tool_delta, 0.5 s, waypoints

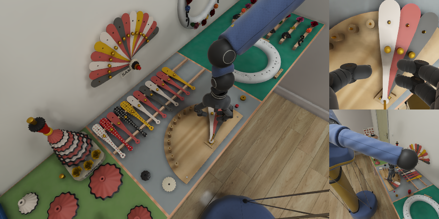R 164 770 408, 0 100 0, 99 0 -17, 40, tips 0 -32 159, 15 31 160, -15 31 160. Base. Camera 1590, -6 86 51, 100 8 0

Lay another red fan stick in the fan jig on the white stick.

R568430473500500458501t500500500i500500500m500500500 B500500500
